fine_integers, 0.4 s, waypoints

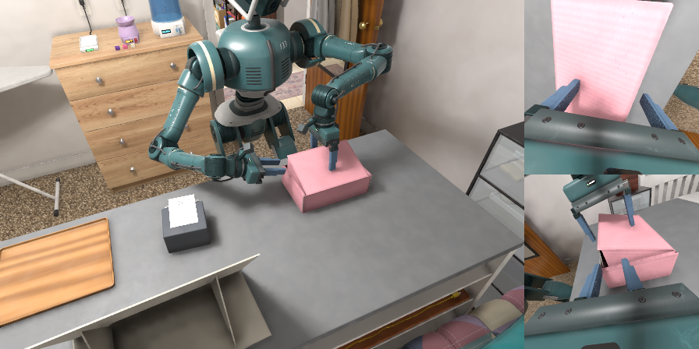R 447 -142 102, 12 94 -32, 99 -13 -3, 36. L 475 6 101, 12 -1 -99, -99 11 -12, 108. Base. Camera 1166 -549 805, -67 33 -66, 46 89 -3
44668,-14214,10238,-15629,-13377,-10953,3584,47529,554,10059,-20370,22824,-1353,10822,0,0,0

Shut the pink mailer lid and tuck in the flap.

41315,-14159,12238,-16181,-9992,-11568,3584,47081,561,8459,-20876,23414,-15,10808,1,15,-2
